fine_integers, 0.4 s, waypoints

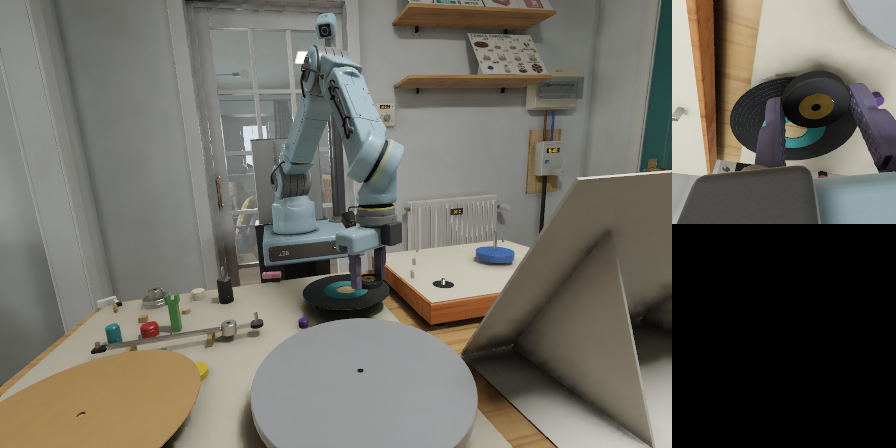R 622 102 96, 0 0 -100, 49 -87 0, 47. Base. Camera 1112 -64 287, -96 19 -19, 20 98 -5
62236,10231,9630,30342,7947,4,4665,0,0,0

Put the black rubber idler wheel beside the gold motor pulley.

58766,25240,10388,29725,10090,0,3691,-2,-2,0
